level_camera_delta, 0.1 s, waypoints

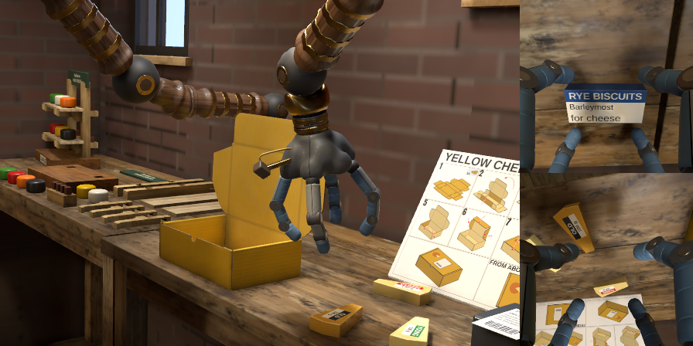R 133 296 1246, 22 97 13, 25 -18 95, 104, tips 0 -62 179, 62 0 179, 0 62 179, -62 0 179. L 41 421 1926, 0 100 -1, -98 0 19, 119, tips 0 69 179, 69 0 179, 0 -69 179, -69 0 179. Base. Camera 452, 1 16 99, 100 -4 0

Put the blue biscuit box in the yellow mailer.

R500500500500500501501t500500500i500500500m500500500r500500500 L500511500501498500488t500493500i494500500m500506500r506500500 B500500500
